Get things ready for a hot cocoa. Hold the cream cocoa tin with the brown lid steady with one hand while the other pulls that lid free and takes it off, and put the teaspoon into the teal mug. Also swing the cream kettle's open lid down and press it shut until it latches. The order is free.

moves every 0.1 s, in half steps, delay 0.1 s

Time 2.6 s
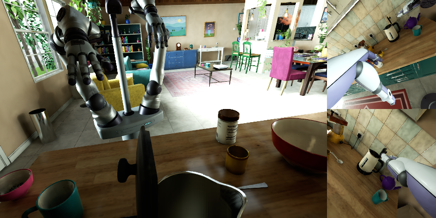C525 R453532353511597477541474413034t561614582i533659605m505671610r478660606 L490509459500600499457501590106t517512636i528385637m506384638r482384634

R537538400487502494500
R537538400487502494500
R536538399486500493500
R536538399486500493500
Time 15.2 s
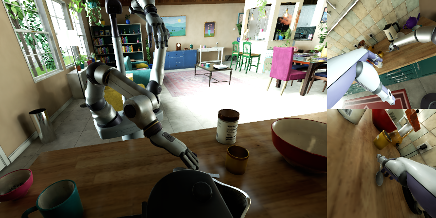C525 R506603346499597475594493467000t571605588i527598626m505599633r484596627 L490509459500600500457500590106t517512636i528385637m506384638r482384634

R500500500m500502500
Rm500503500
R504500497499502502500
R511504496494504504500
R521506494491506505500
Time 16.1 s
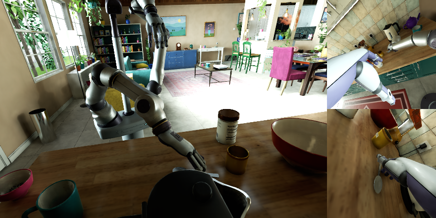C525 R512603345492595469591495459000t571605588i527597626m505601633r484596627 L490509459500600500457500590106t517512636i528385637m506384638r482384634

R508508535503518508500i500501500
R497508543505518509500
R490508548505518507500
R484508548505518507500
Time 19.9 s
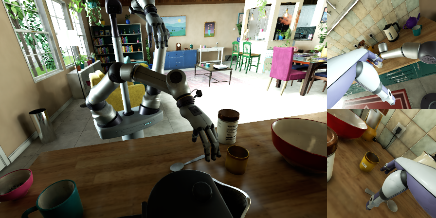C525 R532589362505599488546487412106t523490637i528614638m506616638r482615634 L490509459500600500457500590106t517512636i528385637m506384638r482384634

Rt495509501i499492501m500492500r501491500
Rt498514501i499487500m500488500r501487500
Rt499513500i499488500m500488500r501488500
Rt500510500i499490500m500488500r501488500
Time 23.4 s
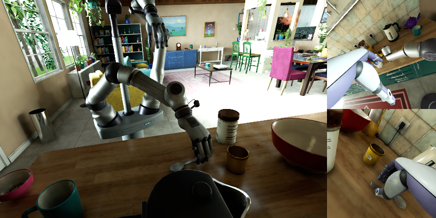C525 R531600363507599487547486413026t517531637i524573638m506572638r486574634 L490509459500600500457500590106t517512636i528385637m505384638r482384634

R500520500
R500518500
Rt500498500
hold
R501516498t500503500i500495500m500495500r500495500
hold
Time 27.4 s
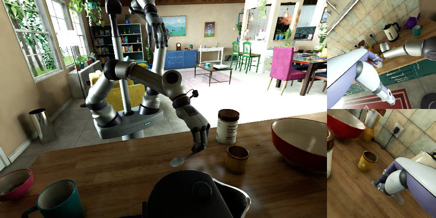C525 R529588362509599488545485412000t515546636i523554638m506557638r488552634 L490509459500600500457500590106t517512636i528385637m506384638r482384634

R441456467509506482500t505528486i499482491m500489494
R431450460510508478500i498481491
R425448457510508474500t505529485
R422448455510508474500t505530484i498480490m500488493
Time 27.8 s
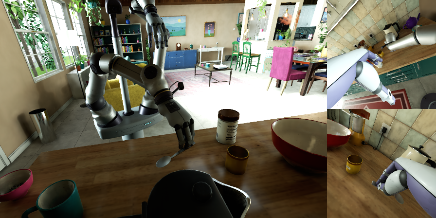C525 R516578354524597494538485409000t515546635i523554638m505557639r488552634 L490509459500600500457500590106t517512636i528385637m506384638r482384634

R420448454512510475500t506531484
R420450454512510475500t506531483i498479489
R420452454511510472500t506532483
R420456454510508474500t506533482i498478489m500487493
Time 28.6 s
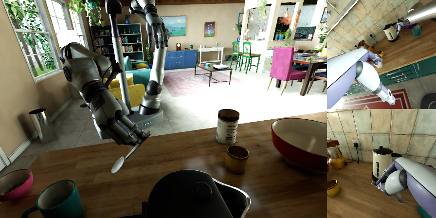C525 R481557335561579503519488403000t515547635i523555638m506557639r488552634 L490509459500600500457500590106t517512636i528385637m505384638r482384634

R416466453513510473500t507537478i498475486m500485491
R418468454511508472500
R416468453511508472500t507538477
R414472452512510470500
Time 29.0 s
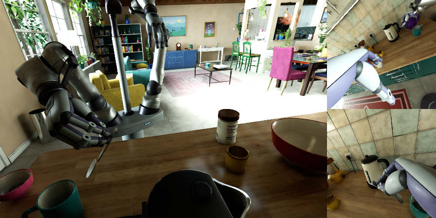C525 R463549324576564505511494401000t515547635i523554638m505557639r488552634 L490509459500600500457500590106t517512636i528385637m506384638r482384634

R420476454513510473500
R431480460511508477500
R446486469507506481500
R464492478504504487500
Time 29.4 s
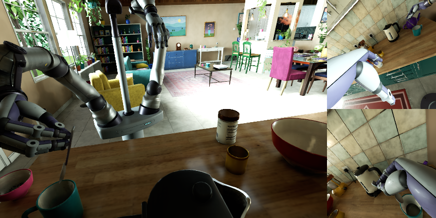C525 R447543315588548504504501400000t515547635i523555638m506558639r488552634 L490509459500600500457500590106t517512636i528385637m506384638r482384634

R481496489503502493500i498474486
R492500494
R498500499
hold
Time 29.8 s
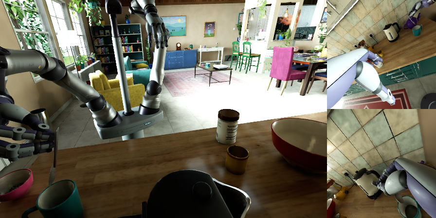C525 R443542313590544504503503400000t515547635i523555638m506558639r488552634 L490509459500600500457500590106t517512636i528385637m505384638r482384634

hold
R500506500498500499500
R497512501
R493524501498498499500
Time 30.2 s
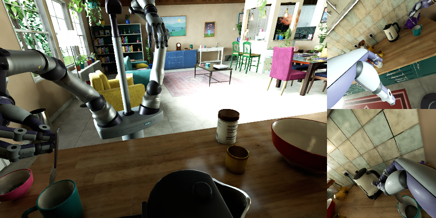C525 R443543313590543503503502400000t515547635i523555638m506558639r488552634 L490509459500600500457500590106t517512636i528385637m505384638r482384634

R491538500496498500500
R489552499
R490560502
R491566500
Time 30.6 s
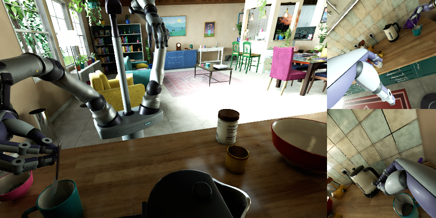C525 R441552313590543503504500400000t515547635i523555638m505558639r488552634 L490509459500600500457500590106t517512636i528385637m505384638r482384634

R493566501
R494560499
R494550499
R496538500
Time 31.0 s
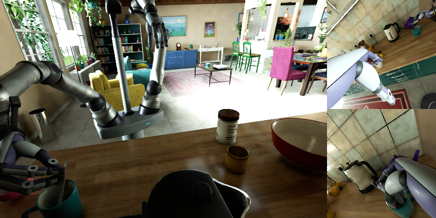C525 R440566313590543503504500400000t515547635i523555638m505558639r488552634 L490509459500600500457500590106t517512636i528385637m506384638r482384634

R497526501
R499516502
R498508499t507537479i498475486
Rt505526487i499484492m500492494r500505500
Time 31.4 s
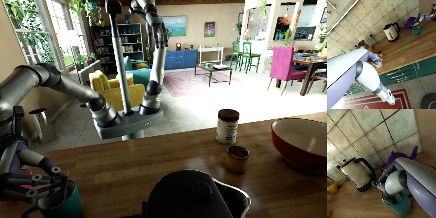C525 R439571313590543504504500400000t515547635i523555638m506558639r488552634 L490509459500600500457500590106t517512636i528385637m505384638r482384634

Rt503504497i500502498m500504498r499509500
Rt501487501i501514500m500511499r499513500
Rt501485502i501514500m500513500r499509499
Rr499510500
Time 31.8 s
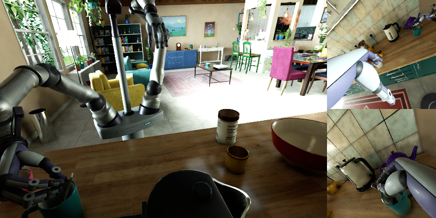C525 R439572313590543504504500400005t516542635i523563637m505565637r487563634 L490509459500600500457500590106t517512636i528385637m506384638r482384634

Rm500504500
hold
Rm500499500
hold
hold
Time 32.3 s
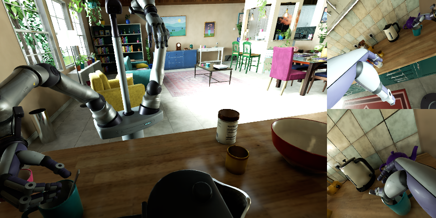C525 R439572313590543504504500400022t516533637i524570638m505571638r486571634 L490509459500600500457500590106t517512636i528385637m506384638r482384634

R496496500 L508506493500498500500t500499500i500501500r500503500
R488488501 L519514483t500485503i499508502m500505500
R478474500 L535526468500494500500t500499501i500502501m500502500r500502500
R470462503 L549536455500492500500t500501500i500501500m500502500r500501500
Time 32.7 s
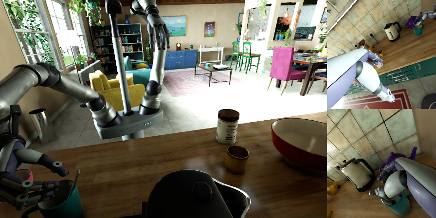C525 R437570313590543503504500400022t516533637i524570638m505571638r486571634 L493511456500600500456500590100t517505637i528390638m506387638r483387634

R463448508 L561544443500490500500
R459432516498500499500 L569550436500488500500
R471432524498498499500 L573552431498488499500
R491440531500496500500t500497500i500503500m500503500r500503500 L573552433498488499500
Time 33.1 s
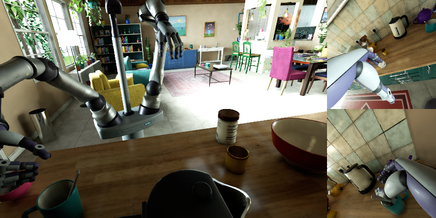C525 R429557316590543503504499400022t516533637i524570638m505571638r486571634 L507521443500600501449499586105t516509637i528389638m506387638r483387634

R520456536501492498500t500491500i501509500m500509500r499509500 L575554432498488499500
R549476541501490498500t500486500i501514500m500514500r499514500 L574552429498488499500
R576496546501488498500t500483500i502516500m500517500r499515500 L573552431498488499500
R592506549501486498500t500482500i502517500m500517500r498517500 L573554431498488499500
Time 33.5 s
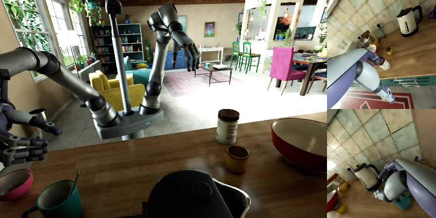C525 R436549325590542508509500400043t516522637i525582638m505582638r485582634 L523532428499600500441499581105t516509637i528389638m506387638r483387634

R599512548501486498500t500482500i502517500m500517500r498517500 L573552431498488499500
R598512550501486498500t500482500i502517500m500517500r498518500 L573552431499488497500
R598512550503486499500t500483500i501514501m500517500r499515500 L575552432499488497500
R601512549503486499500i501510500r499511500 L577552428498486499500
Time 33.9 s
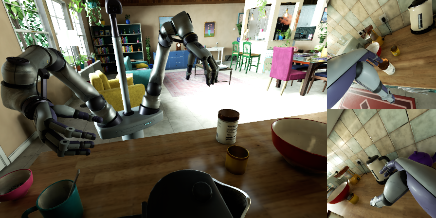C525 R458551336589541518520500402088t516499637i527603638m506604638r483604634 L539544413500600500434500575105t516509637i528389638m505387638r483387634

R599512548501486498500i501506500 L573550431498488499500
R601512549501484498500 L573552429498488499500
R599512548501486498500 L566548437498488499500
R601512549501486498500 L558542446499490497500
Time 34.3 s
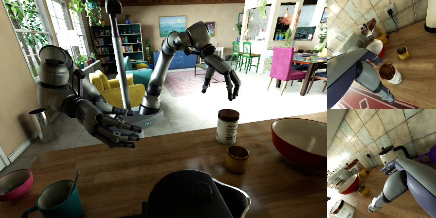C525 R480554347587540528531501405105t516491637i528612638m506612638r483612634 L555556398499600500427499569105t516509637i528389638m506387638r483387634

R598510550501486498500 L540528464499494497500
R599512548501486498500 L523516476
R601512549501486498500 L512506488500498500500
R601512549501486498500
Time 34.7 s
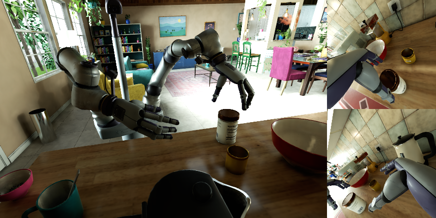C525 R502557358584539538541501409105t516491637i528612638m505612638r483612634 L563561391500600500425500566105t516509637i528389638m505387638r483387634

R598510550501486498500
R599512548501486498500
R603512550502486496500
R601510549502486496500
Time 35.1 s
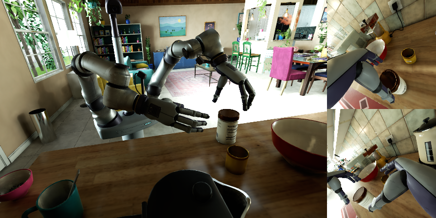C525 R524559369579538548551501414105t516491637i528612638m505612638r483612634 L563561391500600500424500566105t516509637i528389638m505387638r483387634

R599510548501486498500
R597512547501488498500
R590510544502490496500
R576508537502490496500
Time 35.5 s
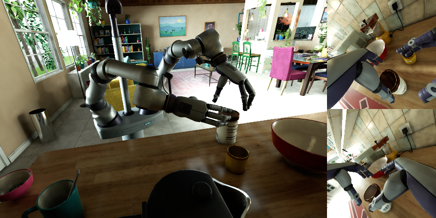C525 R546562380575536556560501420105t516491637i528612638m505612638r483612634 L563561391500600500424500566105t516509637i528389638m505387638r483387634

R556506527501492498500
R534504517
R514500507
hold
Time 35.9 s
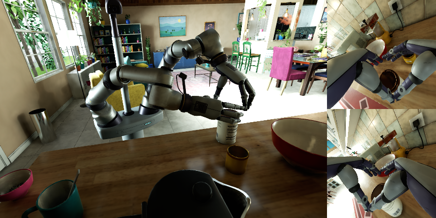C525 R556563386572535559563501423105t516491637i528612638m506612638r483612634 L563561391500600500425500566105t516509637i528389638m506387638r483387634

R500500500500500500500
Rt501500500
R500502500t501501500i500499500m500499500r500499500
R498508499t501505501
R499518497t500501501
R500532500501498498500
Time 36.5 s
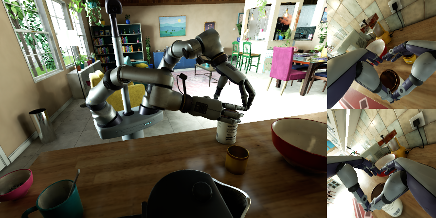C525 R556564385572535559563501423102t517493637i528611638m506612638r483611634 L563561391500600500425500566105t516509637i528389638m505387638r483387634

R503544504
R508552506501498498500
R514560511501498498500 L500500500
R519560516
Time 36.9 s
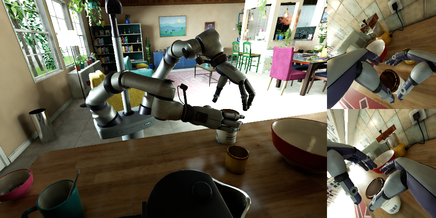C525 R558574387572534561565501424103t516492637i528611638m505612638r483611634 L563561391500600500425500566105t516509637i528389638m505387638r483387634

R520554519501500498500
R518546518
R514536513
R509524509
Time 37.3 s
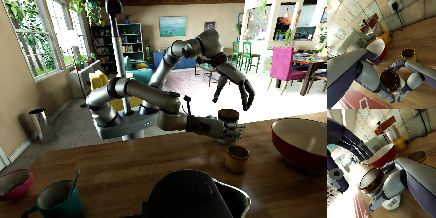C525 R562585390572533561565500424103t516492637i528611638m505612638r483611634 L563561391500600500425500566105t516509637i528389638m505387638r483387634

R505514504
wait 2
Ri500498500m500498500r500498500
Rt500502500i500496500m500495500r500496500
R500500500i500496500
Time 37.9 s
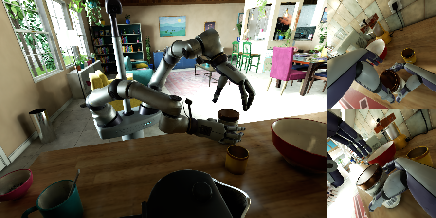C525 R563588391572533561565500424102t516492637i528610638m506611638r483611634 L563561391500600500425500566105t516509637i528389638m506387638r483387634

Ri500496500m500495500r500496500
Ri500496500m500495500r500496500
Ri500496500m500495500r500496500
Rt500502499i500497500m500495500r500496500
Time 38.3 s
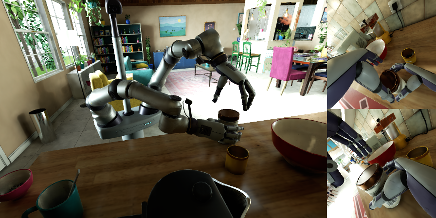C525 R563588391572533561565500424093t516495638i527605638m506605638r483606634 L563561391500600500425500566105t516509637i528389638m506387638r483387634

Rt500504500i500497500m500495500r500496500
Rt500505500i500497500m500495500r500496500
Rt500505500i500497500m500495500r500496500
Rt500505500i500497500m500495500r500496500
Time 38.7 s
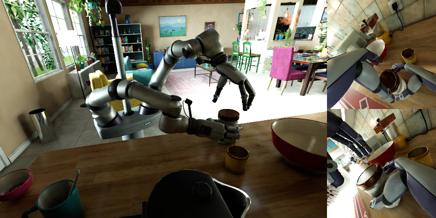C525 R563588391572533561565500424085t517499637i527601638m506599638r484601634 L563561391500600500425500566105t516509637i528389638m505387638r483387634

Rt500505500i500497500m500495500r500496500
Rt500505500i500497500m500495500r500496500
Rt500505500i500497500m500500499r500496500
Rt500499500i500497500m500501500r500496500
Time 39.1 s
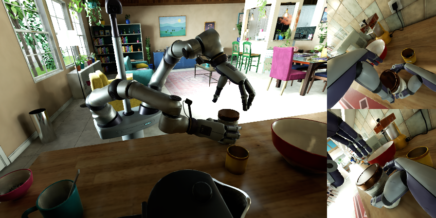C525 R563588391572533561565500424075t517504637i527597638m505594638r484596634 L563561391500600500425500566105t516509637i528389638m505387638r483387634

Rt500499500i500497500r500495500
Ri500496500r500500499
Rr500501500
Ri500501500
Rt501523499i499490499m500493499r500497500
Rt503545494i498477497m500486498r500494500
Rt505560484i497466493m500481496r501491499
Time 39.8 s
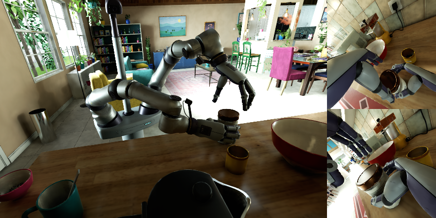C525 R563588391572533561565500424071t517506637i526593638m505593638r484593634 L563561391500600500425500566105t516509637i528389638m506387638r483387634

Rr501491499
Rt505559482i497464492m500479495r501491499
Rr501491499
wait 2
L499508502i500501500r500501500
L499518502i500500501m500501500
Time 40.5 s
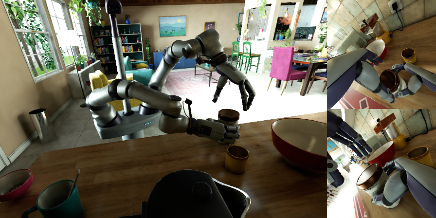C525 R563588391572533561565500424069t517507637i526592638m506593638r484592634 L563562391500600500425500566105t516509637i528389638m505387638r483387634

L500528504
L498538504
L499540502
L499536502
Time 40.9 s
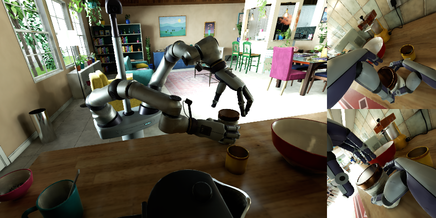C525 R563588391572533561565500424069t517507637i526592638m505593638r484592634 L563569392500600500425500566104t517509637i528389638m505388638r483388634

L501526503
L502518501
L500508500
hold
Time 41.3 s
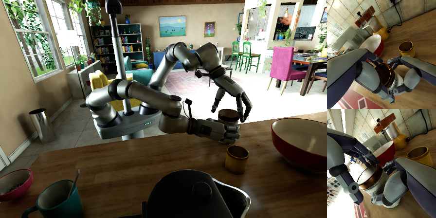C525 R563588391572533561565500424069t517507637i526592638m505593638r484592634 L563574392500600500425500566104t517509637i528389638m505388638r483388634

hold
Lt500497500i500501500m500503500r500503500
Lt500495500i500503500m500505500r500505500
Rt503559482 Lt500495500m500505500r500505500
Lt500496500i500503499m500505500r500505500
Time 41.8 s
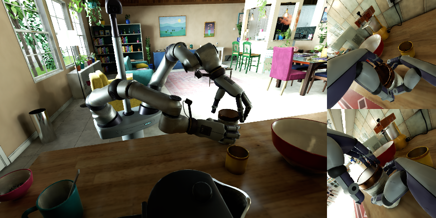C525 R563588391572533561565500424069t517507637i526592638m506593638r484592634 L563574392500600500425500566099t517506637i528390639m506391638r483391634

Lt500495500i500503499m500505500r500505500
Lt500495500i500504500m500505500r500505500
Lt500495500i499506500m500505500r500505500
Lt500495500i499506500m500500499r500505500
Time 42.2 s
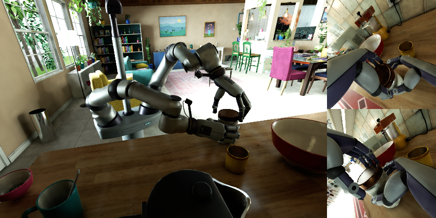C525 R563588391572533561565500424069t517507637i526592638m506593638r484593634 L563574392500600500425500566088t517500637i527394638m505396638r484397634

Lt500496500m500499500r500505500
Lt500496500i500499500r500505500
L500500500t499500500i500501500m500501500r500502500
Lt501479500i499514501m500508500
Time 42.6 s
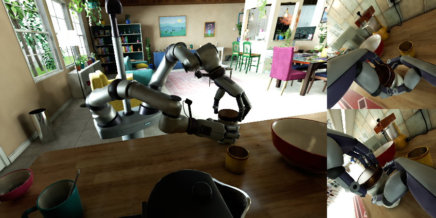C525 R563588391572533561565500424069t517507637i526592638m506593638r484593634 L563574392500600500425500566082t517495637i527398638m505396638r484404634

Lt502457493i498528499m500515499
Lt505441484i497537496m500520498
hold
Lt504443482i497538494m500522497r500502500
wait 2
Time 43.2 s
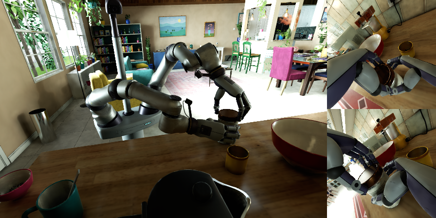C525 R563588391572533561565500424069t517507637i526592638m506593638r484593634 L563574392500600500424500565076t517491637i527400638m506398638r484404634

Lr501509500
hold
L500498500
L500496500t504442482i497538495r500503500
L500490500
L500484500
L500478500i497538495r500505499
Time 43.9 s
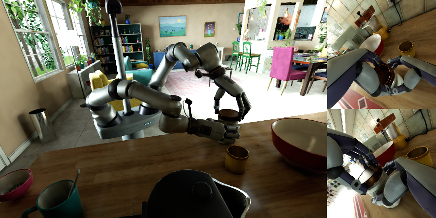C525 R563587391572533561565500424069t517507637i526592638m505593638r484593634 L563573392500600501424499565076t517492637i527400638m506398638r484406634

L500472500i497538495r500507499
L500470500i497538495r500505499
L500476500i497538495r500504500
L500474500
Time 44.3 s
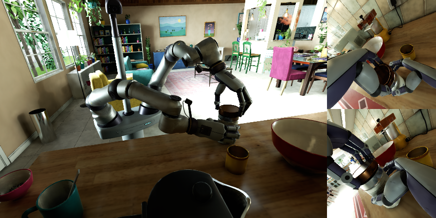C525 R563588391572533561565500424069t517507637i526592638m505593638r484592634 L563568392500600500425500566076t516492637i527400638m505398638r484406634

L500474500
L500480500i497538495r500506500
L500484500
hold
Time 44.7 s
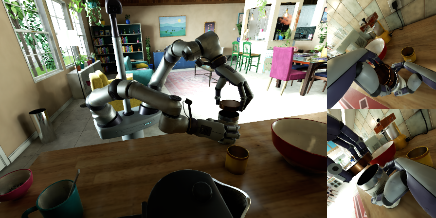C525 R563588391572533561565500424069t517507637i526592638m506593638r484592634 L563563392500600500425500566076t516492637i527400638m506398638r484406634

hold
hold
L507488499498500499500
L517476502
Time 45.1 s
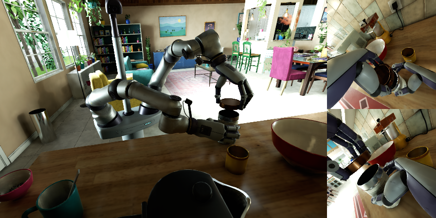C525 R563588391572533561565500424069t517507637i526592638m505593638r484592634 L563562392500600500425500566076t516492637i527401638m506398638r484406634

L532462507497500496500
L548452512494500495500
L564462520494500495500t506442482i497538495
L575482523494500495500
